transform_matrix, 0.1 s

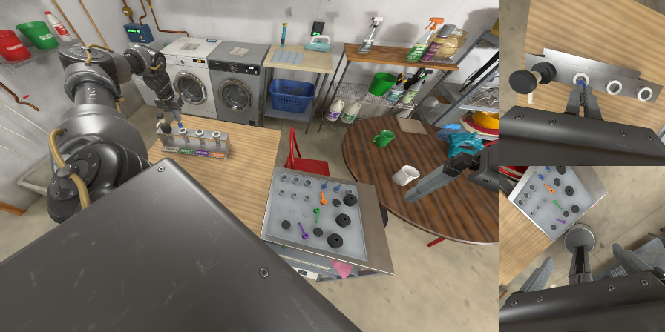R 367 -123 1359, 0 0 -100, 0 -100 0, 110. L 389 787 1068, 11 7 -99, 55 -84 0, 9. Base. Head 42 53. Camera 106 50 1592, 45 40 -80, 66 -75 0
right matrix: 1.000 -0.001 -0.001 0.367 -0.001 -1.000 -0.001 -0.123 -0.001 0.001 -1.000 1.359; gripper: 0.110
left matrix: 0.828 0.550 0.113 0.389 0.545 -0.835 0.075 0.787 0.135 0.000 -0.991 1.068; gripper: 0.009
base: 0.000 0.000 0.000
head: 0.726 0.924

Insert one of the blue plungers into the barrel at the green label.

right matrix: 1.000 -0.001 -0.001 0.367 -0.001 -1.000 0.000 -0.123 -0.001 0.000 -1.000 1.359
left matrix: 0.827 0.550 0.119 0.389 0.544 -0.835 0.080 0.786 0.143 -0.002 -0.990 1.059; gripper: 0.006
